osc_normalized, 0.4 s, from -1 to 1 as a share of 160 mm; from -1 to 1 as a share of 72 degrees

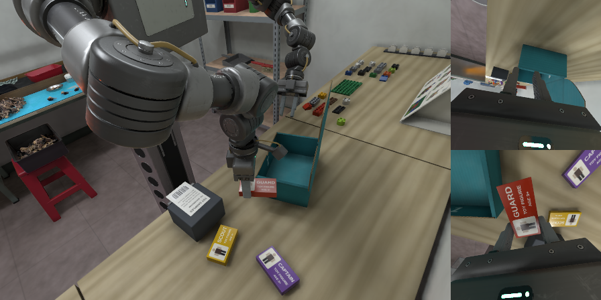R 424 -185 118, 0 0 -100, 34 -94 0, 51. L 412 194 124, 5 -70 -71, 100 7 0, 29. Base. Camera 633 -569 596, -44 65 -62, 87 48 -12

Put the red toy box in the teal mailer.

[0.030, 0.574, 0.004, 0.001, 0.000, -0.077, 0.14, 0.000, 0.000, 0.000, 0.000, 0.000, 0.000, 0.47, 0.000, 0.000, 0.000]
